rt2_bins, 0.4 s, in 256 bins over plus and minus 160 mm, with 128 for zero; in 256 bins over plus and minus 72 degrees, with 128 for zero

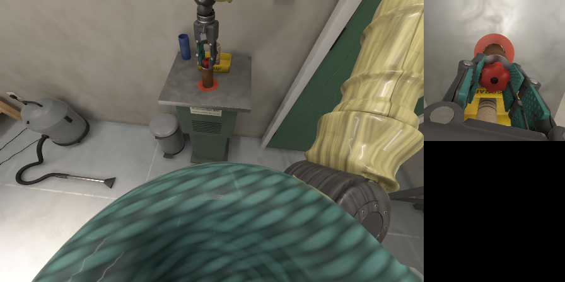R 707 -256 1007, 1 0 -100, 72 69 1, 38. Base. Head -23 60. Camera 112 -27 1412, 46 -19 -87, -39 -92 0

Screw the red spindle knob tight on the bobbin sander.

0 128 128 128 128 128 112 255 128 128 128 128 128
